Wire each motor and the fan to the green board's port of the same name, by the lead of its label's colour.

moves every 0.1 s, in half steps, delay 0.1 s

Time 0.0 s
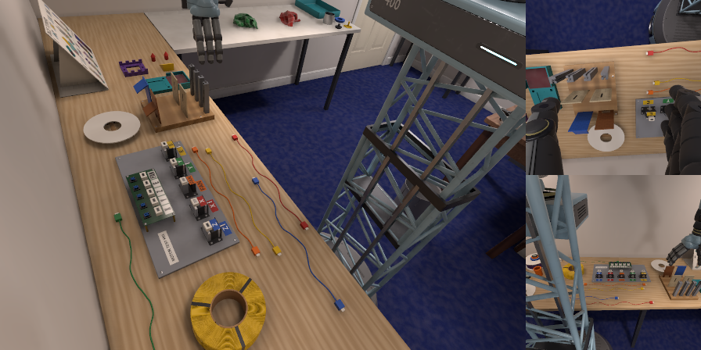C546 R458608509500600500541500409152t500408676i530590678m500590678r470590678e522446484

hold
B495500500
B483500500
B468500500
B454500499
B446500499
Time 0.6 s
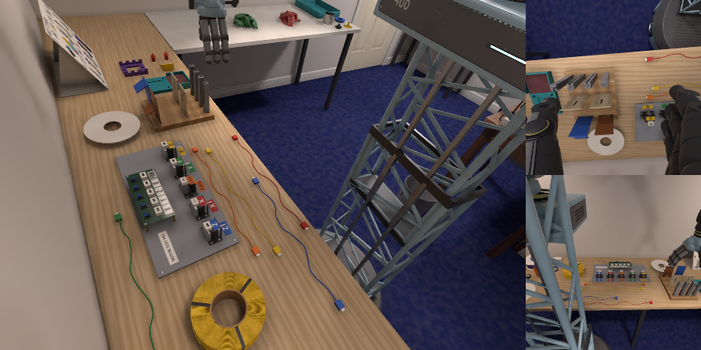C546 R465608512500600500541500409152t500408676i530590678m500590678r470590678e528446486

B443500499
B447500500
B456500500
B470500500
B486500498
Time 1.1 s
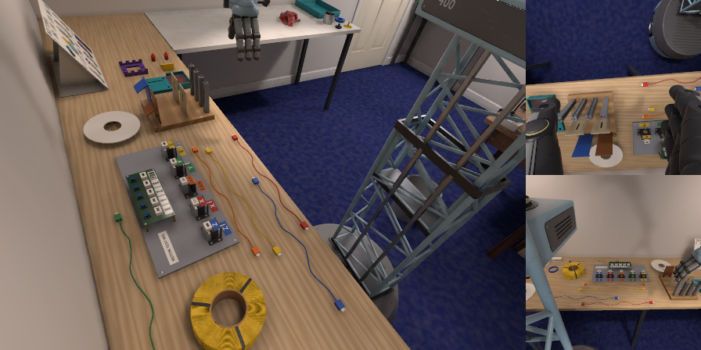C546 R490608523499600500541500409152t500408676i530590678m500590678r470590678e553446497

B497500491
B501500477
R502500502 B501500460
R507498507 B501500446
B500500438
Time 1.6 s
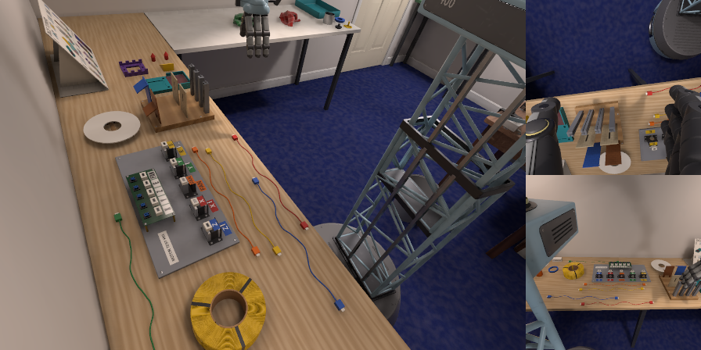C546 R504608539500600500531500405152t500408676i530590678m500590678r470590678e565446507

R500500500 B500500435
B500500437
B500500443
B500500455
B500500470
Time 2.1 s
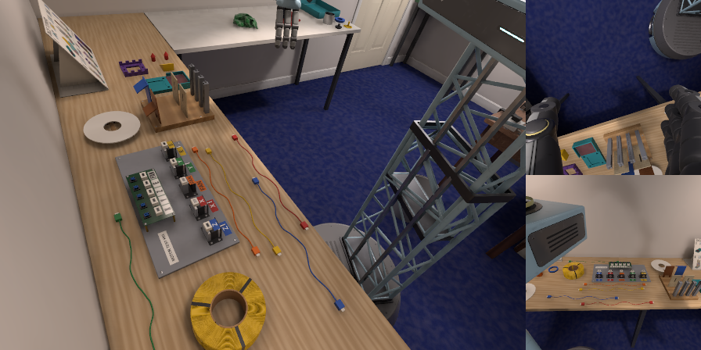C546 R532608563500600500512500401152t500408676i530590678m500590678r470590678e584446518

R496500495 B500500487
R496500495
hold
hold
hold
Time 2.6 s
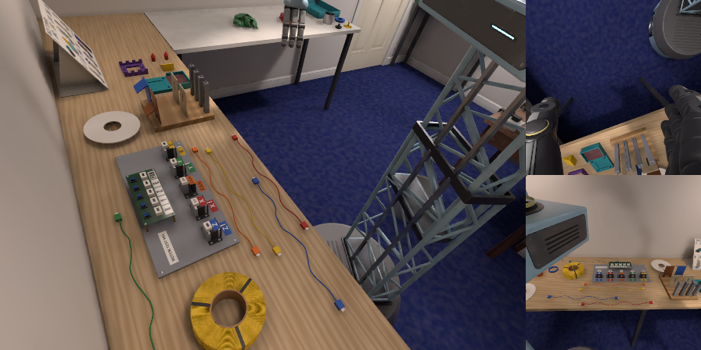C546 R537608566500600500508500400152t500408676i530590678m500590678r470590678e590446521

hold
Ri500506497r500506497
Ri500517492r500517492
Ri500522488r500522488
Ri500522487r500522487
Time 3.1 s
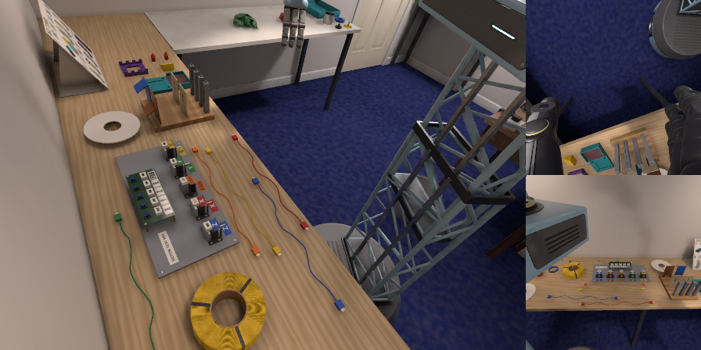C546 R537608566500600500508500400152t500408676i530601674m500590678r470601674e589446521

Ri500518488r500518488
Ri500514489r500514489
hold
hold
R491494482500498500500t500502500i500503497m500499500r500503497
R481488460t500505500m500495500
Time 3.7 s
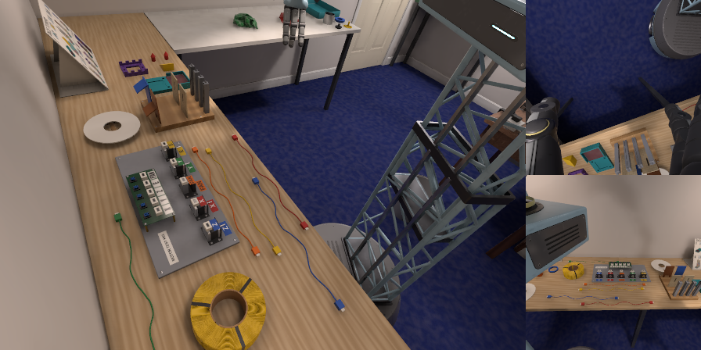C546 R537608566500600500508500400152t500407676i530622660m500590678r470622660e589446521

R466480432500496500500t500508500m500492500
R456476412500494500500t500510500m500490500
R451472401500492500500t500511500m500490500
R449470398500492500500t500509499m500490499
R448468399499492498500t500507499m500490499
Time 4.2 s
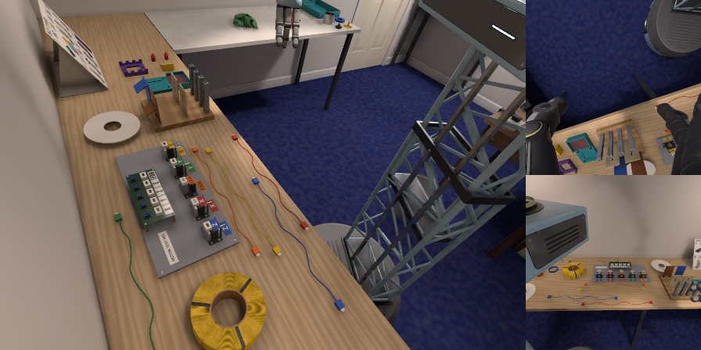C546 R527603546499600501513501401133t500420676i530621660m500577679r470621660e581437514

R448470399499492498500t500506499m500490499
R447472397499492498500t500506500m500490500
R449470396498492501500t500507500m500489500
R449470396498492501500t500508500m500488500
R449470398500492500500t500509500m500488500
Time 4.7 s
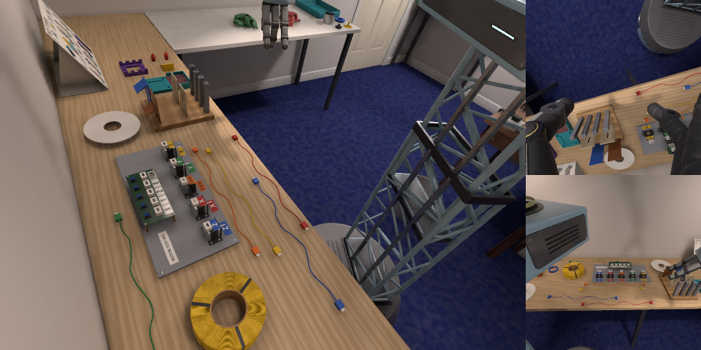C546 R513595519499600500520501402108t500429676i530621660m500561678r470621660e567426500

R448470399499492498500t500509500m500488500
R447472397499492498500t500509500m500488496
R448472399498492501500t500509500m500488491
R449470398498492501500t500509500m500489486
R449470398500492500500t500509500m500490486
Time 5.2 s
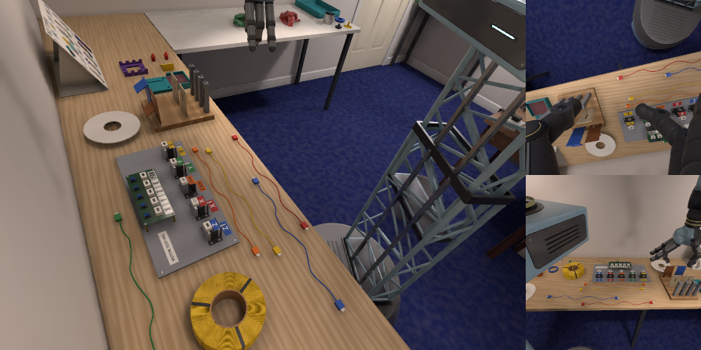C546 R499587493500600500527500404076t500441676i530621660m500541672r470621660e556418484

R447470397500490500500t500509499m500491491
R447472397499492498500t500510494m500490496
R449470398499492498500t500511489m500497499
R449470398498492501500t500511485m500496500
R448470399498492501500t500511487m500497500
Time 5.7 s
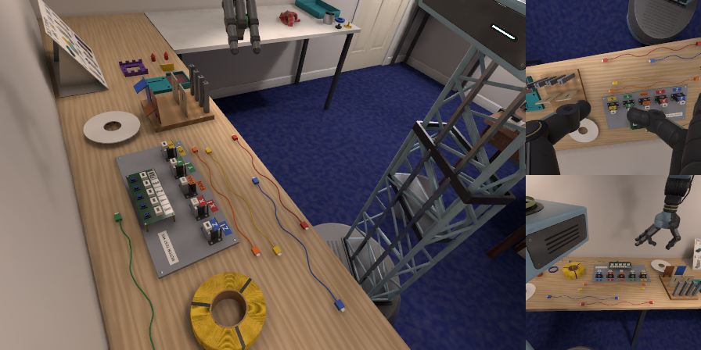C546 R485580466500600501534500406048t500457669i530621660m500529660r470621660e547412468

R448470399500492500500t500510492
R448472399500492500500t500508496
R447472397500492500500t500506499
R449470398500492500500t500495504i500503497m500496499r500503497
R449470398500492500500t500503501i500505496m500500499r500505496
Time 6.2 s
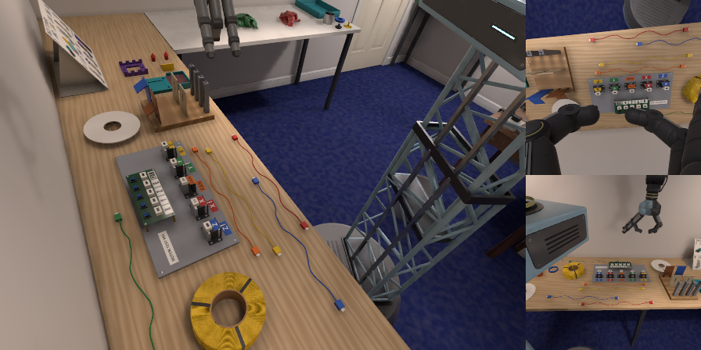C546 R470571437500600501541501409033t500469658i530621660m500525660r470621660e539410451

R449470398498492501500m500501500
R448472399498492501500i500504496r500504496
R448472399500492500500i500501499r500501499
R449472398500492500500
R452472403500492500500
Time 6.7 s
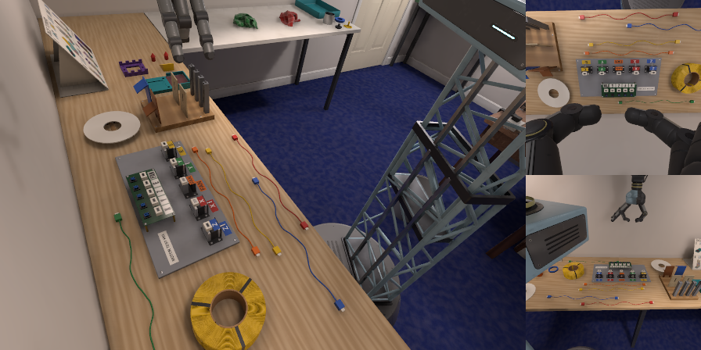C546 R458564413500600500547500412031t500472658i530625657m500526660r470625656e534411440

R462478425
R474484450498496501500
R486492476
hold
hold
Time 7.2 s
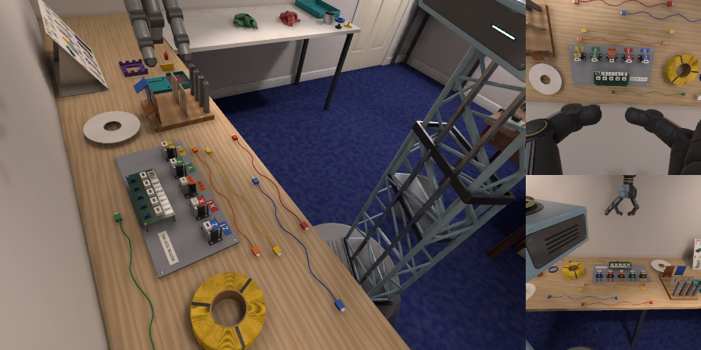C546 R450560399500600500551500414030t500472658i530625657m500526660r470625657e529413432

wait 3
R501500502
hold
R501500502
hold
R501500502
hold
R501504502
R500512500e499510494
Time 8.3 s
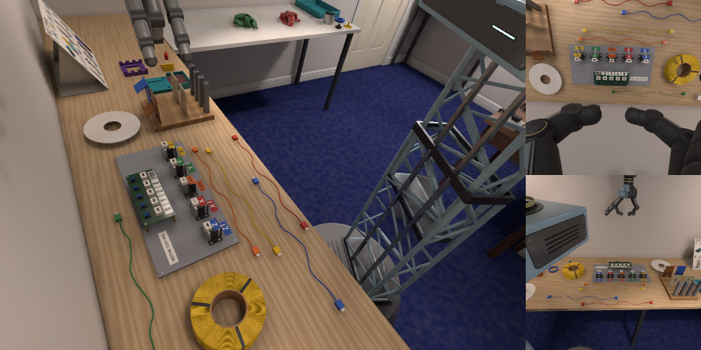C546 R450560399500600500551500414030t500472658i530625657m500526660r470625657e529413433

R499522498e501522493
R499530498e503532496
R500536500e502538499
R501544502e498544501
R500554500e496548500
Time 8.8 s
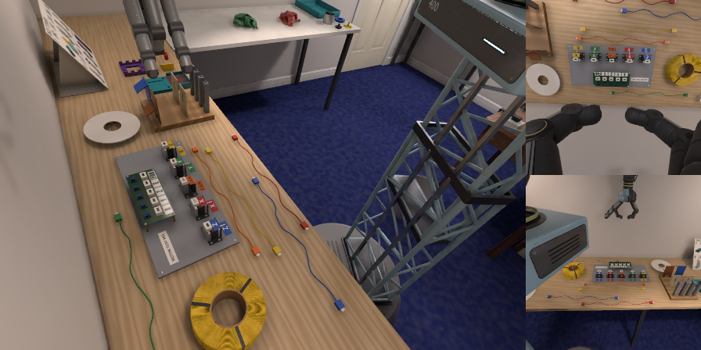C546 R450566399500600500551500414030t500472658i530625657m500526660r470625657e529419432

R500552500e496548500
R500548500e497546499
R500542500e500542500
R502540499e500542500
R500540500e502542499
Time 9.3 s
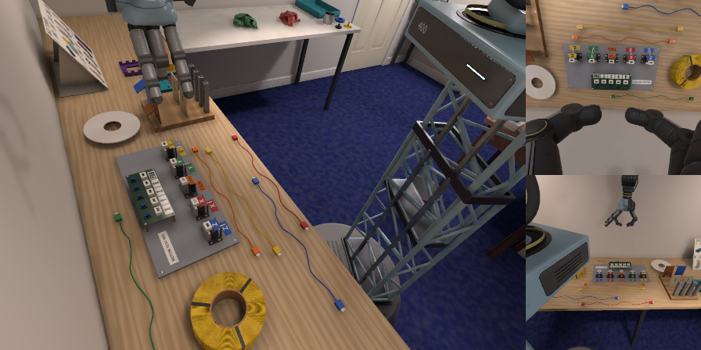C546 R450580399500600500551500414030t500472658i530625657m500526660r470625657e529434432

R500542500e502544499
R500544500e500546500
R500546500e498546501
R500544500e500544500
R500544500e500544500
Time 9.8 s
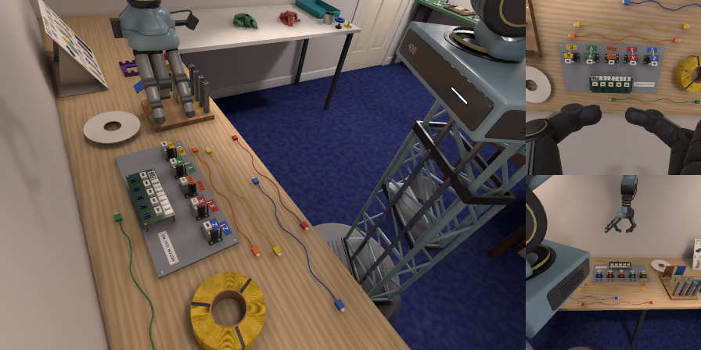C546 R450591399500600500551500414030t500472658i530625657m500526660r470625657e529443432

R502542499e500542500
R501542502e500542500
R500542500e500542500
R500542500e500542500
R500538500e502540499
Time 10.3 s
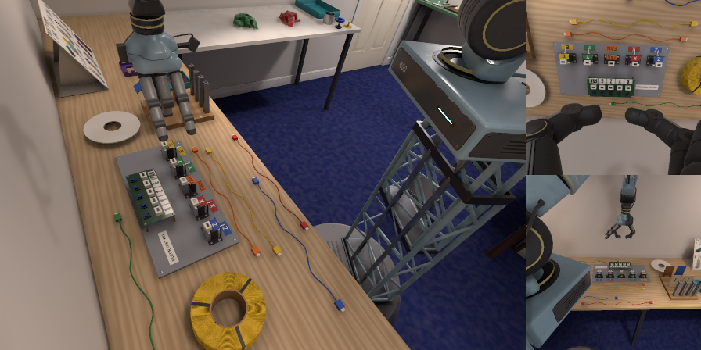C546 R450602399500600500551500414030t500472658i530625657m500526660r470625657e529454432

R500540500e502542499
R500544500e500546500
R500546500e500546500
R500544500e500544500
R500542500e500542500
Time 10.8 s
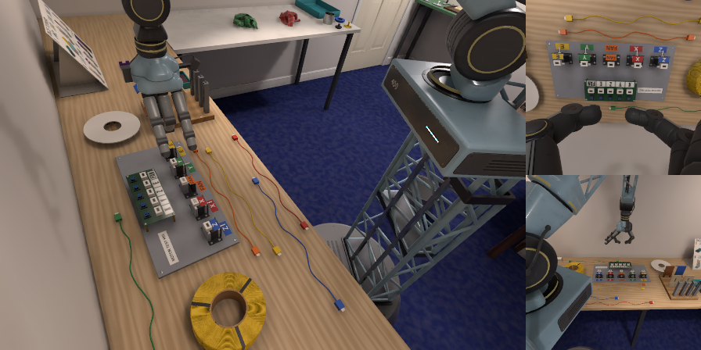C546 R450613399500600500551500414030t500472658i530625657m500526660r470625657e529466432

R502540499e500542500
R500542500e500544500
R501544502e500544500
R501540502e500542500
R500532500e504538500
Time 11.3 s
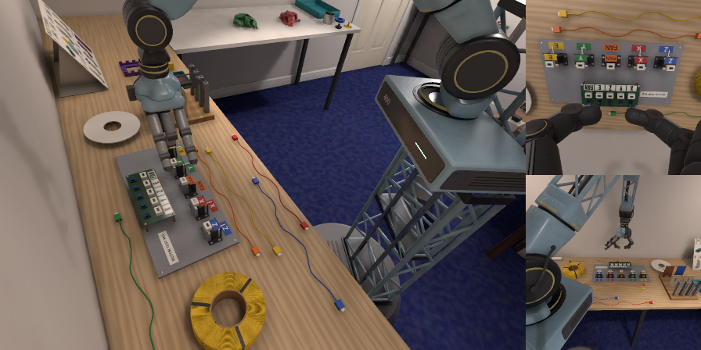C546 R450625399500600500551500414030t500472658i530625657m500526660r470625657e529477432

R500522500e504530500
R500514500e502518499
R500506500e500506500
Re498502501
hold
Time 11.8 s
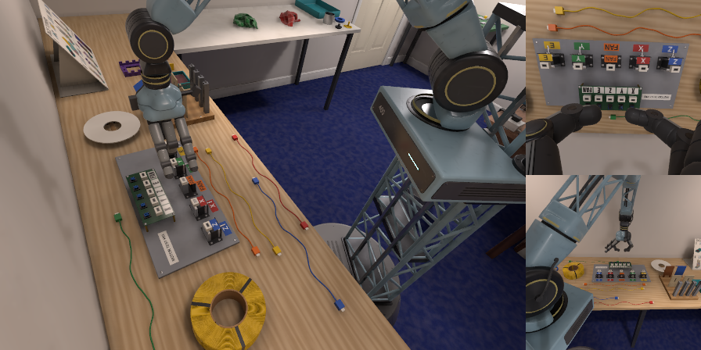C546 R450630399500600500551500414030t500472658i530625657m500526660r470625657e530483432

hold
hold
Re498502505
Re497508521
Re496516539
Re496522548
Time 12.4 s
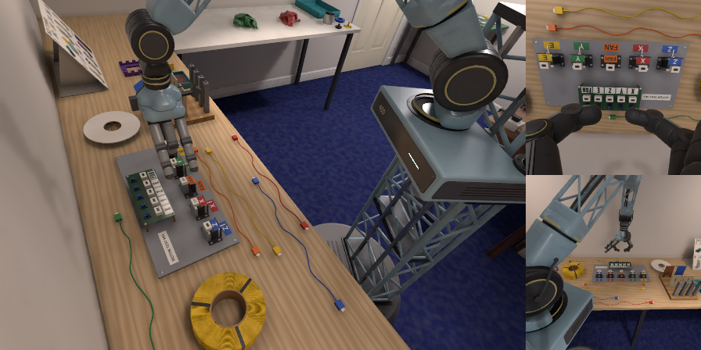C546 R450630399500600500551500414030t500472658i530625657m500526660r470625657e529483434

Re496524548
Re494526549
Re495528551
R500500500500500500500e495530551
Re495534551
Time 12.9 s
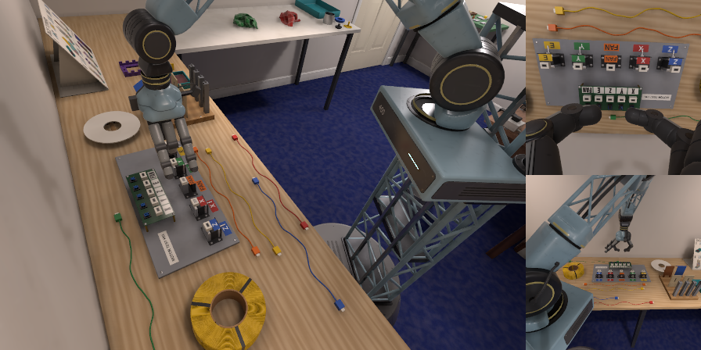C546 R450630399500600500551500414030t500472658i530625657m500526660r470625657e528491449

Re495536551
Re497530541
hold
hold
hold
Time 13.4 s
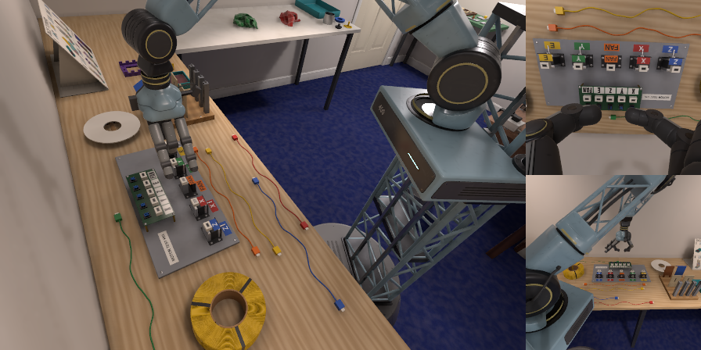C546 R450630399500600500551500414030t500472658i530625657m500526660r470625657e528497456

hold
R520502491500506500500
R542500476500512500500
R571498453500520500500e517460474
R592498441500528500500e521448461
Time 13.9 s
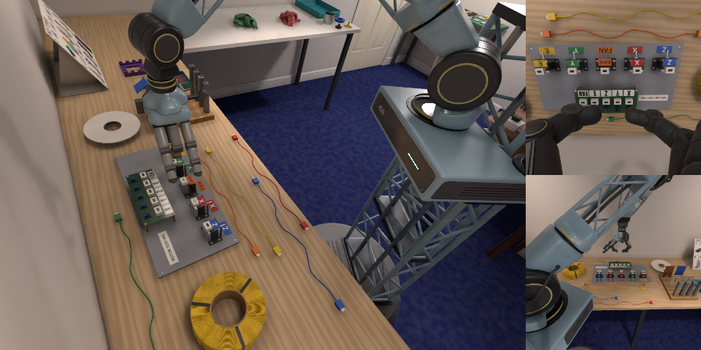C546 R458630394500600500543500410030t500472658i530625657m500526660r470625657e530492453

R605500433500532500500e525442450
R610500433500534500500e526444443
R612500432502534499500e526446439
R610500433499532498500
R610500433499532498500
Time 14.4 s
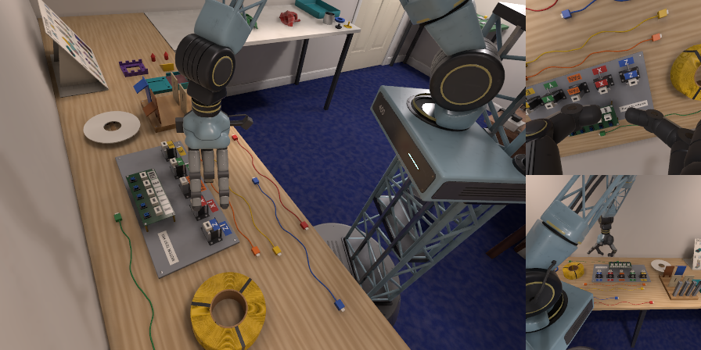C546 R483630378499600501517501402030t500472658i530625657m500526660r470625657e535480441

R610500433499534498500
R611498430499534498500
R611500430499532498500
R610500433500532500500
R610500433500532500500e532470418
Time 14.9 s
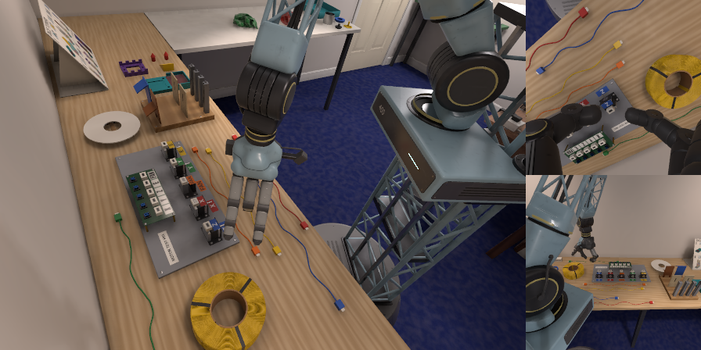C546 R511630360499600500488500401030t500472658i530625657m500526660r470625657e543467420

R606500434499532498500e531476426
R601500437499530498500
R596502441499530498500
R592504441499528498500e526490433
R587512445499528498500e505504449
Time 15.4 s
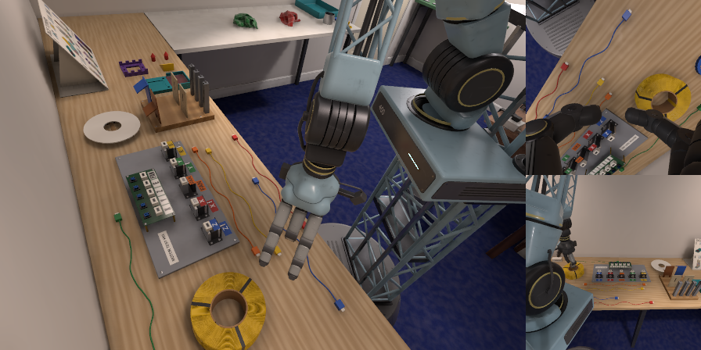C546 R538630343499600500460500408030t500472658i530625657m500526660r470625657e553460398

R581522451500528500500e486518456
R575530453500530500500e476528454
R569540459499530498500e470536446
R560550463499528498500e466542438
R553558468500528500500e463552431
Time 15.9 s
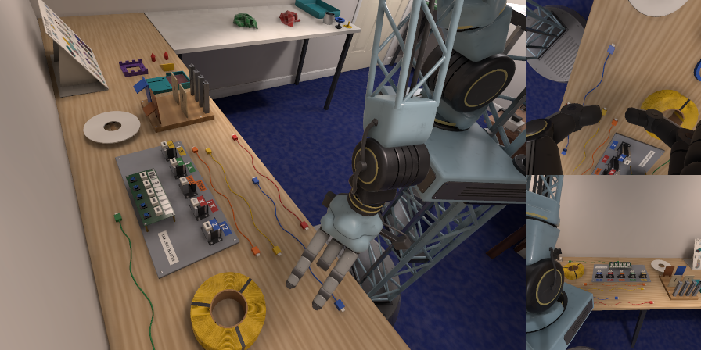C546 R558638331500600501438501422030t500472658i530625657m500526660r470625657e551464384

R546568471498526501500e468556422
R539574475498526501500e482556411
R533580480498526501500e491558402
R527586483500526500500
R523588487500522500500
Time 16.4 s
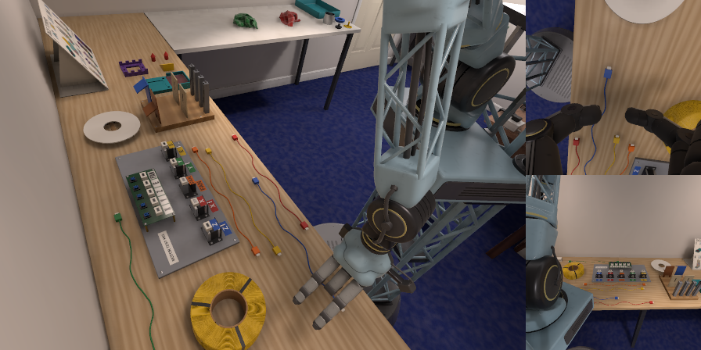C546 R568657324500600501421500439030t500472658i530625657m500526660r470625657e543479362

R515582490498516501500
R511570495498512501500
R505550497
R500530500
hold
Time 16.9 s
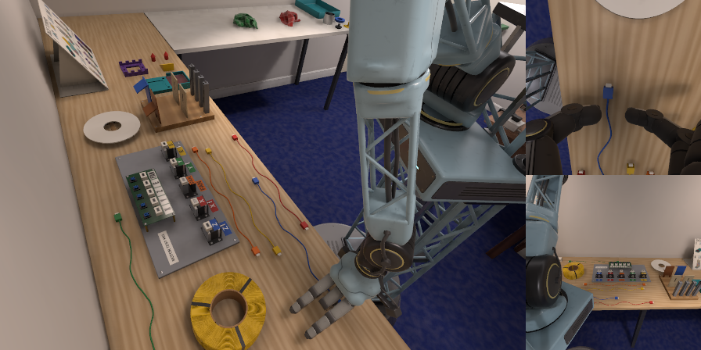C546 R572675322500600501415501448030t500472658i530625657m500526660r470625657e535499348

R500502500
hold
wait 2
R499498503
R498498501
hold
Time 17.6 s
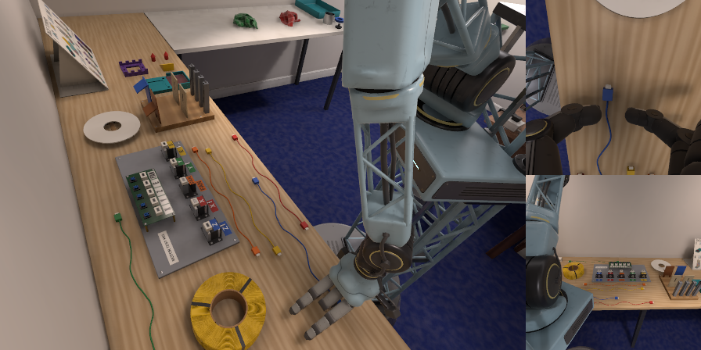C546 R572676322500600501415500448030t500472658i530625657m500526660r470625657e534501348

hold
R503508501
R505518502500502500500
R506532504500504500500
R509540505
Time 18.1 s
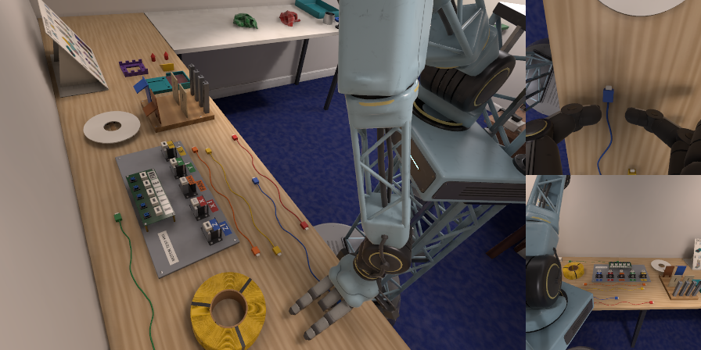C546 R572678322500600501414500449030t500472658i530625657m500526660r470625657e533503348

R507540506498502501500
R505534502498502501500
R503528501
R503522501500502500500
R501514502
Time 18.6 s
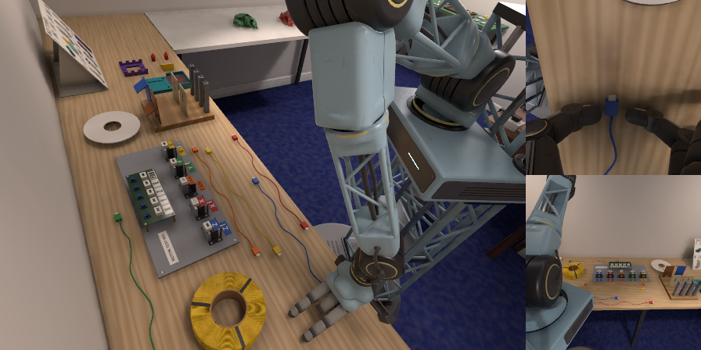C546 R573688323500600500413500450030t500472658i530625657m500526660r470625657e526515347

R501508502
hold
Rt500499500
Rt500501500i500497502m500496500r500497502
R498506501t500503499i500493506m500493498r500493506
Rt500505499i500493506m500491497r500493506e502502495
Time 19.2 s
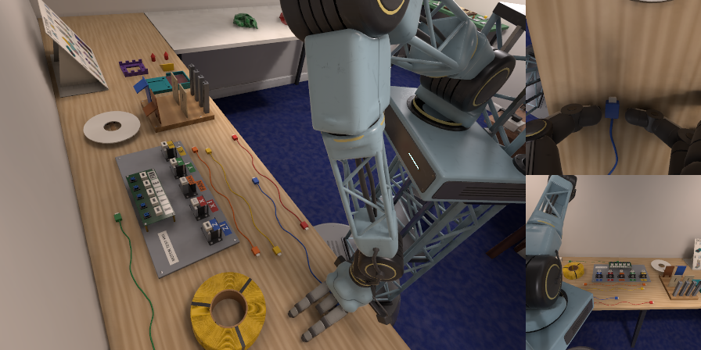C546 R574689323500600500413500451029t500473657i530623658m500525659r470623658e525517347

R498506501i500492506m500493498r500492506
R499506503t500504500i500492506r500492506
Rt500504500i500492506m500497500r500492506
Ri500492506r500492506
Rt500503500m500497500
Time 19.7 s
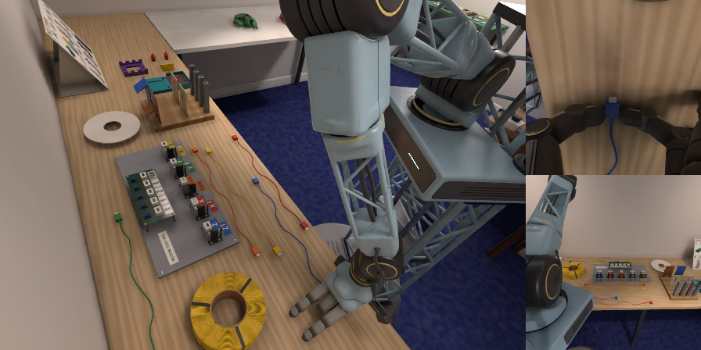C546 R573689323498600500413498451015t500478656i530619662m500517657r470618662e525517347

Rt500504500i500492506m500496500r500492506
hold
Rt500504500m500496499
Rt500504500i500492506m500495499r500492506
Rm500495498
Rt500504499
Rm500494498
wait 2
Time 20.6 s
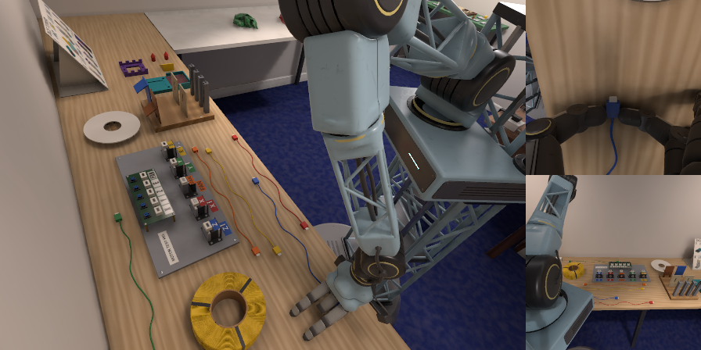C546 R573688323498600499413497451013t500479656i530616664m500516658r470616664e525517347

R502498504i500492506m500496498r500492506
R502486504t500503500
R496458506504504494500i500492505m500496498r500492505
R489428510503508496500i500494504r500496503e537408522
R473408513501512497500i500496502e547386538
R465404519500516500500i500495503r500498501e552382549
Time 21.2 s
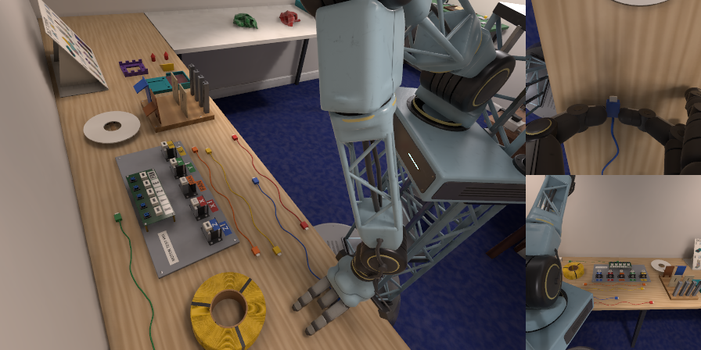C546 R572680324499600500412499453014t500479658i530607670m500516659r470607671e529507350

R448406525500520500500i500497502r500501499
R432410534500524500500i500497502m500496499
R416422542500524500500i500499500
R404442550503524501500i500500499r500506496
R392464553503524501500i500501499m500496498
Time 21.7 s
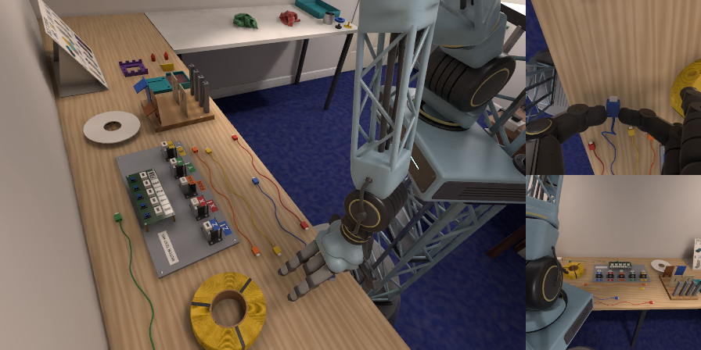C546 R557657331499600499405499470014t500479658i530603673m500517659r470604673e541479368

R386480554500524500500i500498501e479488587
R382490558500522500500
R382496558501522502500
R382500558501522502500
R382500558501520502500e466520582
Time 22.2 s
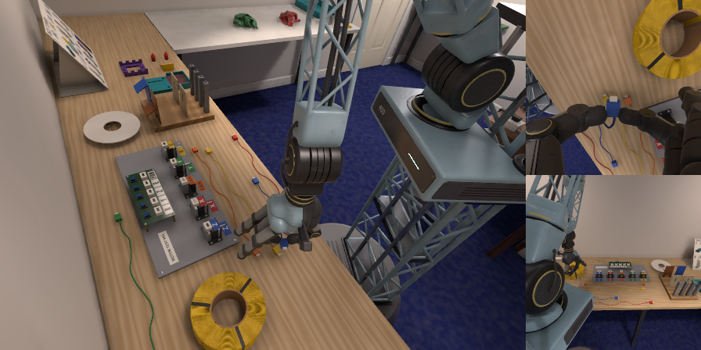C546 R528651345499600500400499490014t500480658i530601674m500517659r470606671e535476391

R383502557499520503500e468526582
R383502557499522503500e471528574
R387508556501522502500e472532562
R388516553501522502500e470538549
R405532547501520502500e467544533
